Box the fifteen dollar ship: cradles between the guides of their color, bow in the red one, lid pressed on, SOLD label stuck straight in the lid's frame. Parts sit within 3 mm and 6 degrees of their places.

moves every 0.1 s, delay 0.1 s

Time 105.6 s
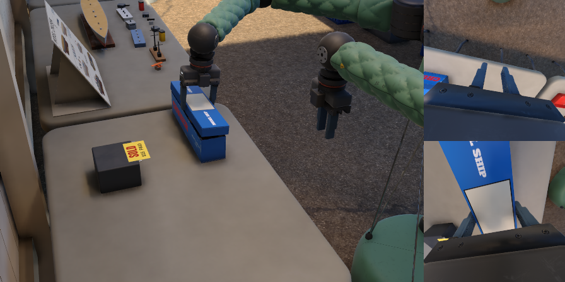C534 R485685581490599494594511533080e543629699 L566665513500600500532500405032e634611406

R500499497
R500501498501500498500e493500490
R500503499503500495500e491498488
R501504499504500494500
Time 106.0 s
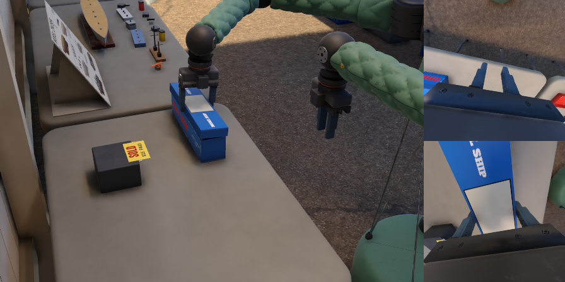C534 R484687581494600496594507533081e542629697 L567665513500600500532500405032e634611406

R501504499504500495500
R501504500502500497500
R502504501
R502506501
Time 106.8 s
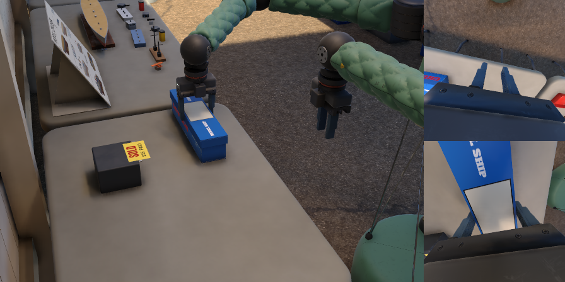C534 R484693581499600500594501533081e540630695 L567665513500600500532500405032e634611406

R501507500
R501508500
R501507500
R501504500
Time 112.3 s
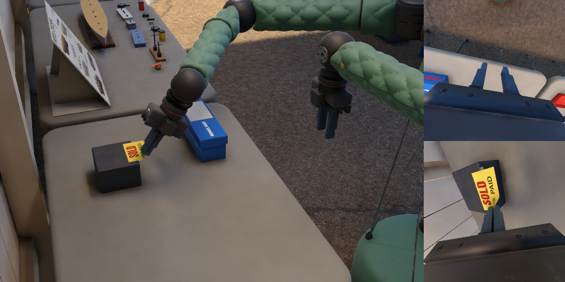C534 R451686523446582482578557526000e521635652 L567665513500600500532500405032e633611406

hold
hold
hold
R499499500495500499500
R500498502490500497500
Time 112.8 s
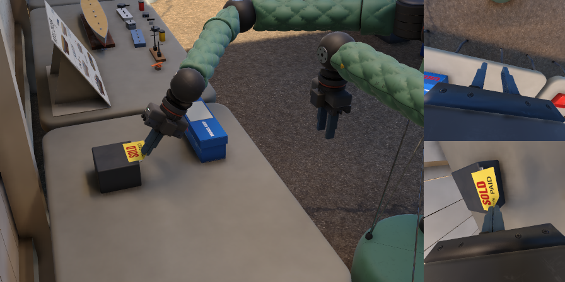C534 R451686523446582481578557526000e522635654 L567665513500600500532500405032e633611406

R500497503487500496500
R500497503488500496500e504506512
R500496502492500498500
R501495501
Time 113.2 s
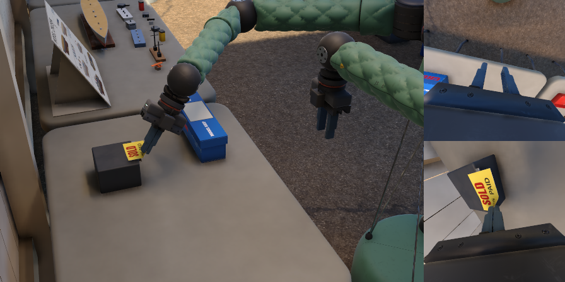C534 R451685523451581466581556516000e524637660 L567665513500600500532500405032e634611406

R501492500499500500500
R501489500
R501487501
R501485502
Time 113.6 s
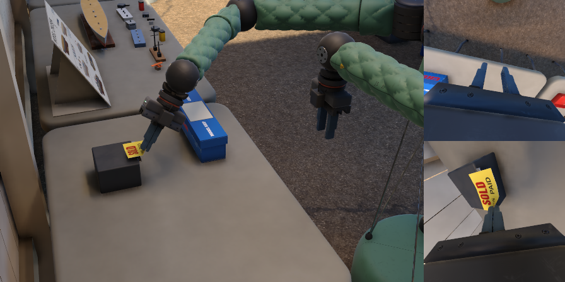C534 R451683524452580465582555515000e524636661 L566665513500600500532500405032e633611406

R501483501501500501500
R500482501502500501500
R501488501
hold
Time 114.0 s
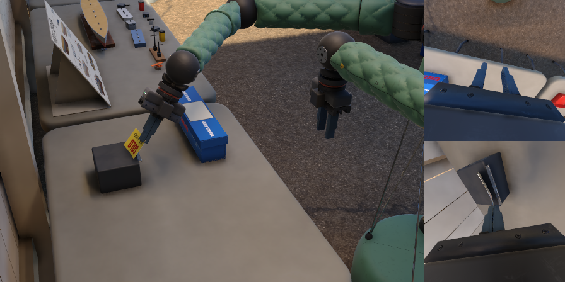C534 R450676524451580466581556516000e524634661 L567665513500600500532500405032e634611406

hold
hold
R502493501
R504487503501500500500
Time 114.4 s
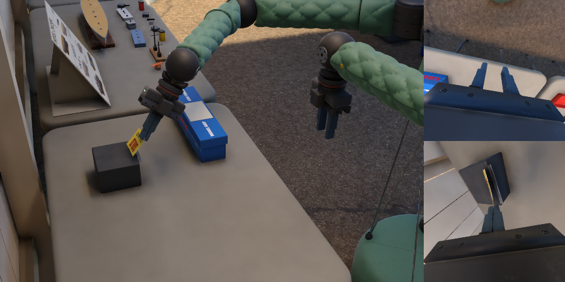C534 R451676525451580466581556516000e524634661 L566665513500600500532500405032e634611406

R509483510502500500500
R515482519503500500500
R523486530504500499500e507491520
R530491538505500499500
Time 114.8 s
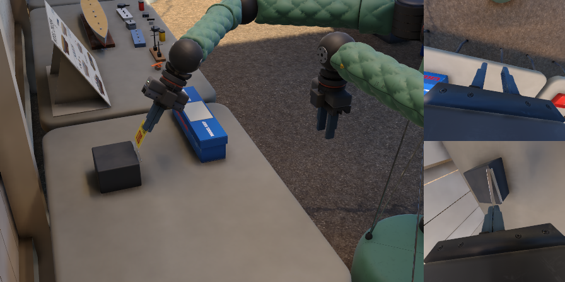C534 R455670531451582469581555518000e526630669 L567665513500600500532500405032e633611406

R533494543506500499500
R535497546507500498500
R535498547507500498500
R535499546507499498500
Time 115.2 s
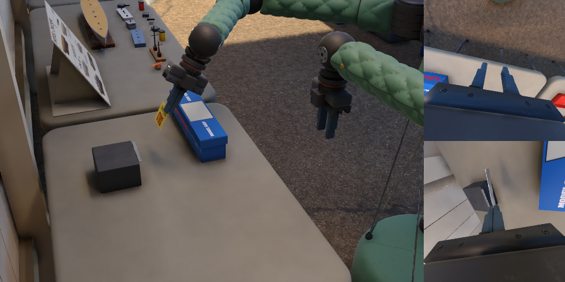C534 R469668550453585476582552523000e534628686 L567665513500600500532500405032e634611406

R533501544506499498500e520495533
R531503540506500498500
R525505532505500499500
R517508521503500499500
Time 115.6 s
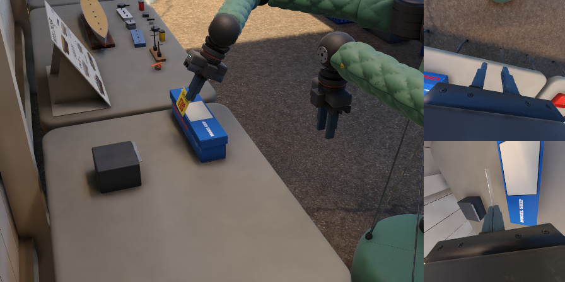C534 R483669568455588483583548528000e543626700 L567665513500600500532500405032e634611406

R509511511502500499500
R505512504
R506512502
R508511502
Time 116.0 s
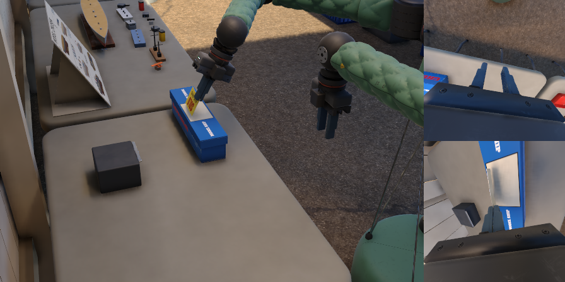C534 R486675573455588485583547529000e546628702 L566665513500600500532500405032e634611406

R509511503
R508511503
R507510502
R506508501
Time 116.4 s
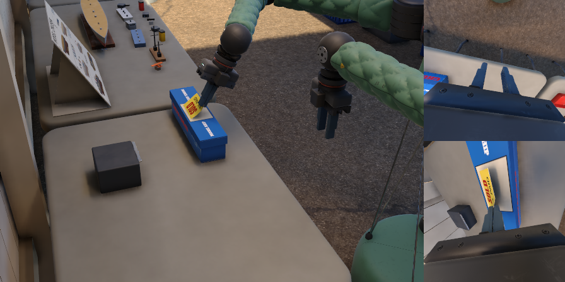C534 R489680574455588485583547529000e547629704 L567665513500600500532500405032e634611406

hold
hold
R501498499
hold
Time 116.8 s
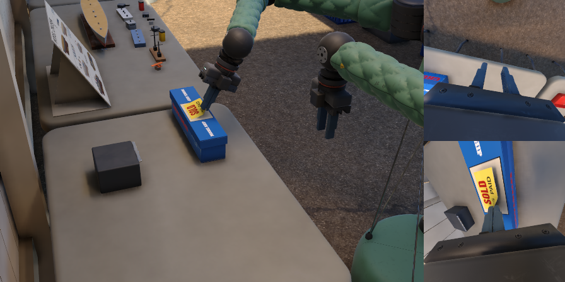C534 R490682575455588485583547529000e547629704 L567665513500600500532500405032e634611406

hold
hold
R502499500
R502501500500499500500
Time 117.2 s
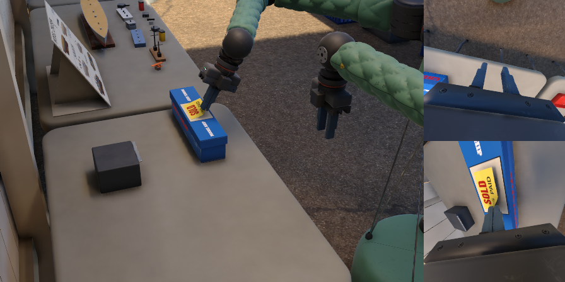C534 R490682574455588485583547529000e547629704 L567665513500600500532500405032e634611406

R502502500
R502502500
R502503500
R501503499
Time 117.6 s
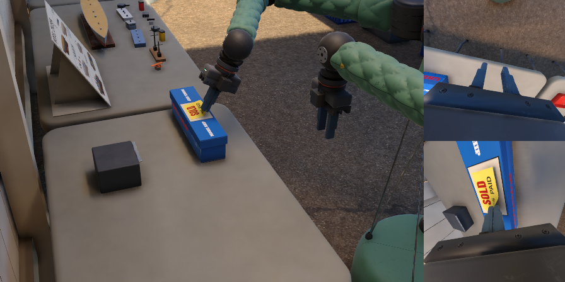C534 R490684575456588485583547530000e547630705 L567665513500600500532500405032e634611406

R501501499
hold
hold
R500498499502500492500
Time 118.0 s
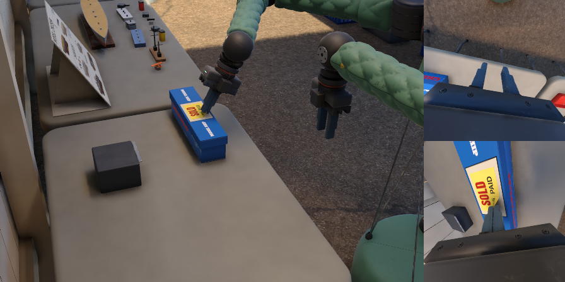C534 R490684574456588485583547529000e547630704 L567665513500600500532500405032e634611406

R499496499505500484500
R498496498507500479500e481497475
R498496498508500477500e479497471
R499496499508500479500e480498471
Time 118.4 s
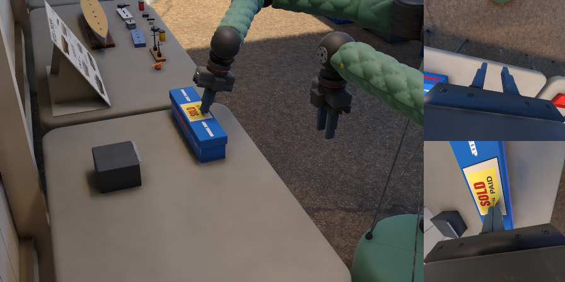C534 R489684574479597492592523532000e541629696 L566665513500600500532500405032e634611406

R500497499507500482510e483499475
R501497499504500490509
R501497500501500497500
hold
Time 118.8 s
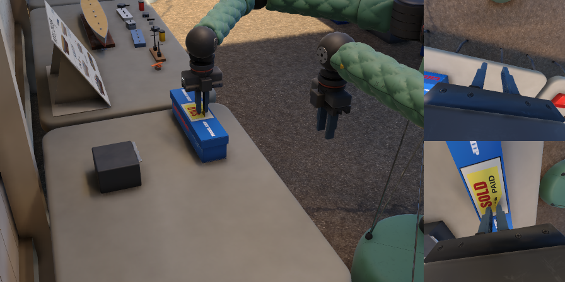C534 R489684574500600500594500533010e537628691 L566665513500600500532500405032e634612406

R501498500500500500500
R499498499
R498497498
R499493498
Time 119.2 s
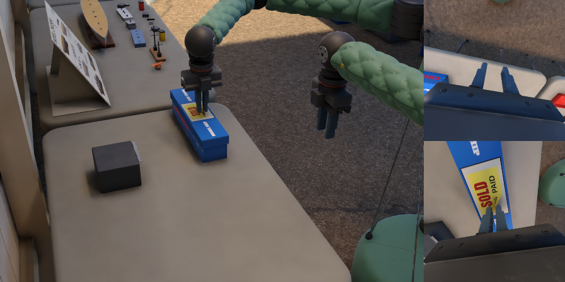C534 R488683574500600500594500533008e537628690 L567665513500600500532500405032e634612406

R500489500500500500504
R497490504
R494492507
R495495505
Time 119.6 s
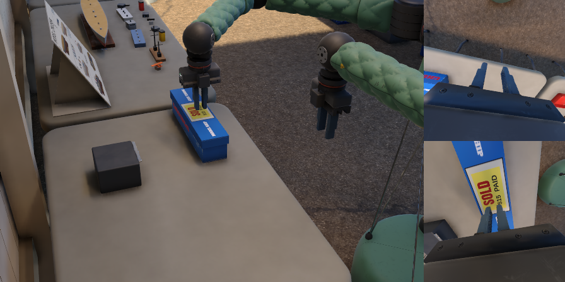C534 R487680575501600500594499533012e537627691 L567665513500600500532500405032e634612406

hold
hold
hold
hold
hold
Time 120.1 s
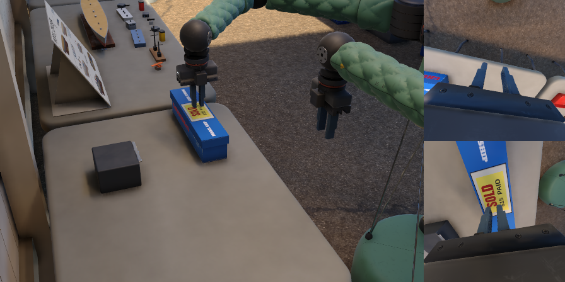C534 R486680575501600500594499533012e537627691 L567665513500600500532500405032e634612406

R502506503500500501500
R503513506
R503514505
R502511502
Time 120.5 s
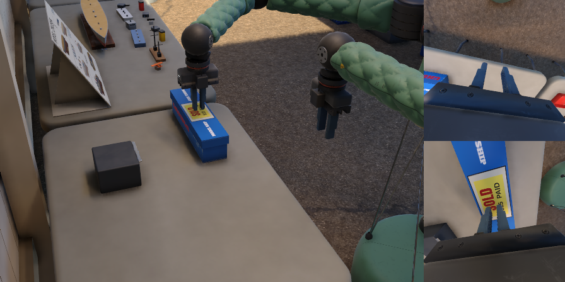C534 R486684577500600500594500533012e538628692 L567665513500600500532500405032e634612406

R502509500
R501505500
R501496500
R500492503
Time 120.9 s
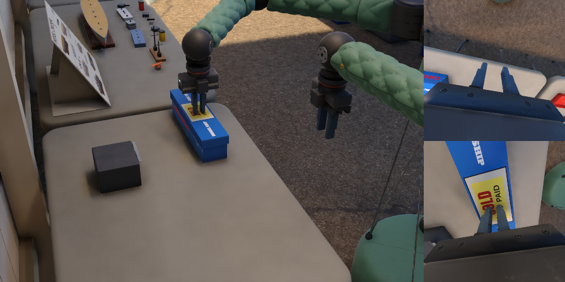C534 R486687577500600500594500533012e539629692 L567665513500600500532500405032e634612406

R496491513
R494493521
R496499516
R498504508
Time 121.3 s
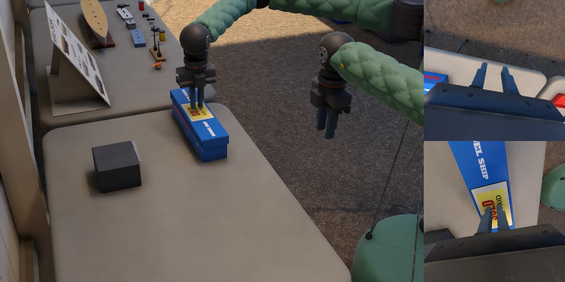C534 R484685584500600500594500533012e541629697 L567665513500600500532500405032e634612406

R500506501
R501505499
hold
R501502500
Re497498496
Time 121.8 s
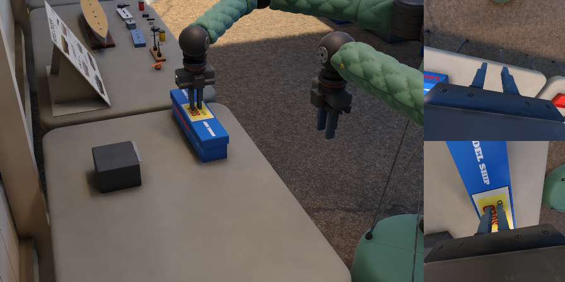C534 R484687584500600500594500533012e541630697 L567665513500600500532500405032e634612406

hold
hold
R502492500
R503480500
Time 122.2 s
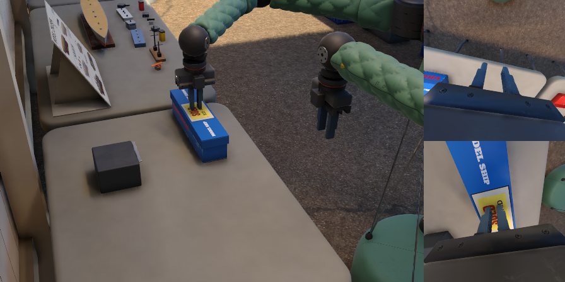C534 R484687584500600500594500533012e541628697 L567665513500600500532500405032e634612406

R509461500
R517447499500500500540
R524442499500500500540
R526448499500500500540
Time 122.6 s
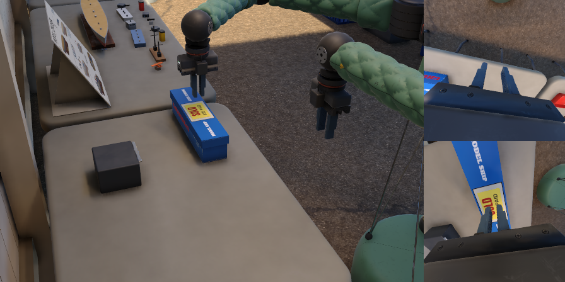C534 R488670584500600500594500533012e543624698 L567665513500600500532500405032e634611406

R522460499500500500540e499489498
R514475499500500500522
R508487499
hold
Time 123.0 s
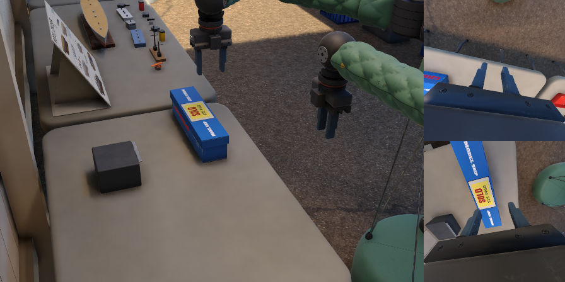C534 R496655584499600500594501533059e543620699 L567665513500600500532500405032e634611406

hold
R501498500
hold
hold
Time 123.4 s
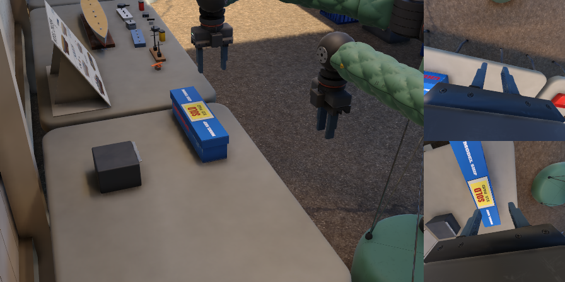C534 R496655584500600500594500533059e543620699 L566665513500600500532500405032e634611406

hold
hold
hold
hold
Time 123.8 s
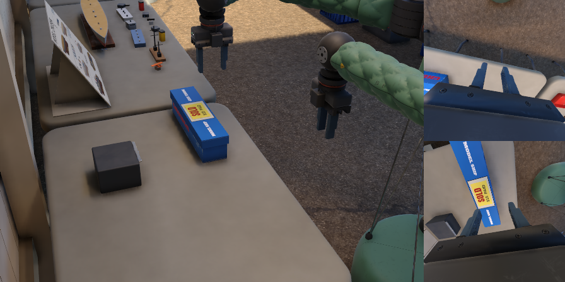C534 R496655584500600500594500533059e543620699 L567665513500600500532500405032e634611406

hold
hold
hold
hold
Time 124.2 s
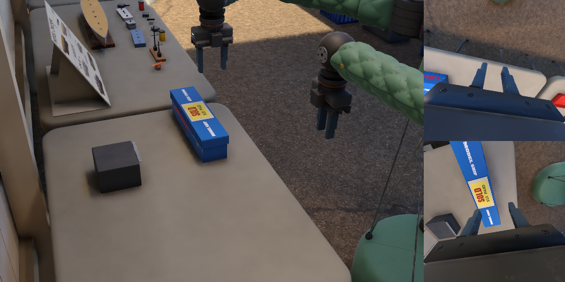C534 R496655584500600500594500533059e543620699 L567665513500600500532500405032e634611406

done
